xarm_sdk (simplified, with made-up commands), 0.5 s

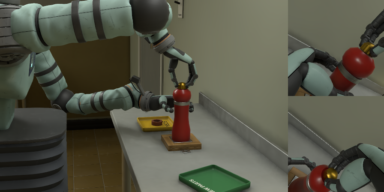R 525 -26 188, 0 1 -100, 98 -19 0, 17, tips 12 25 104, 20 55 105, 6 55 104. L 525 -19 111, 25 -96 -12, -97 -25 0, 54, tips 13 -6 105, 20 -73 106, 5 -72 105. Base. Camera 206 -1168 428, 17 96 -23, 98 -18 0
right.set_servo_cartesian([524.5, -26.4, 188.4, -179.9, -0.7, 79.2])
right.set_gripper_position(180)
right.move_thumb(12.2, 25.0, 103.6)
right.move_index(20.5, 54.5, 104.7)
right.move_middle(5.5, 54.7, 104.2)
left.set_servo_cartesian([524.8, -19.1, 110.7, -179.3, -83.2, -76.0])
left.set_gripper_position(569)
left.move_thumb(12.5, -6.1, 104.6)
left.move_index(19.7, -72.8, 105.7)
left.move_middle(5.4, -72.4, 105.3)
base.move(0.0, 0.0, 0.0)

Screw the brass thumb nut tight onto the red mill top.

right.set_servo_cartesian([524.5, -25.7, 188.4, -179.9, 0.3, 26.2])
right.set_gripper_position(17)
right.move_thumb(14.2, 38.0, 99.8)
right.move_index(19.1, 47.0, 102.8)
right.move_middle(5.2, 49.5, 102.4)
left.set_servo_cartesian([525.0, -18.5, 110.6, -179.3, -83.1, -76.0])
left.set_gripper_position(575)
left.move_thumb(12.6, -6.3, 104.5)
left.move_index(19.6, -73.1, 105.7)
left.move_middle(5.3, -72.7, 105.3)
base.move(0.0, 0.1, 0.0)
